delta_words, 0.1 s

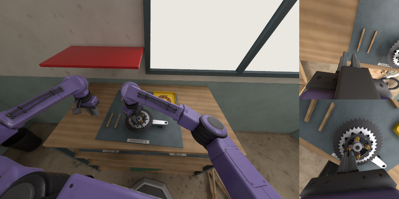R -84 490 322, 0 100 0, 73 0 68, 4. L -320 473 348, 0 100 0, 100 0 -9, 16. Base. Head 13 46. Camera 597, 0 72 70, 100 0 0

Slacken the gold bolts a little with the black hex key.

R right 2 down 1 away 4 ccw 22 close 4 L away 1 B500500500 E500500
